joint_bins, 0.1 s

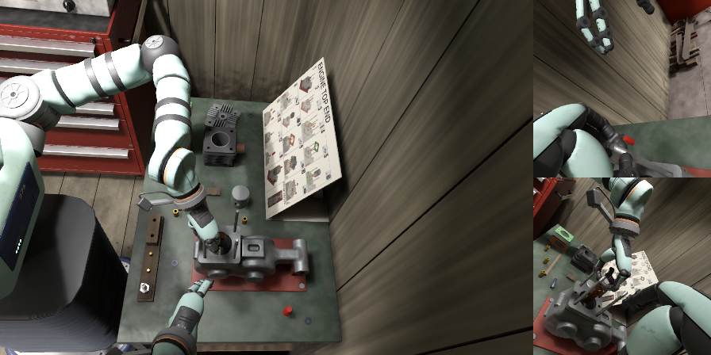R joints 65 76 -23 112 135 -82 7, 474 -185 1082, 7 20 -98, 37 91 21, 81, tips 13 -10 103, 18 89 104, 3 90 105. L joints 108 49 -76 111 95 -69 67, 488 -31 1017, 3 -3 -100, -71 71 -4, 0, tips 14 -32 90, 16 -47 91, 6 -36 58. Torso joints 189. Base. Camera 512 -332 1797, 12 51 -85, 99 -2 13

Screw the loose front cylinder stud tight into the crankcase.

128 128 128 128 128 128 128 255 128 128 128 128 128 128 128 128 128 122 128 134 122 142 132 91 0 128 128 128 128 128 128 128 128 128 128 128 128 128
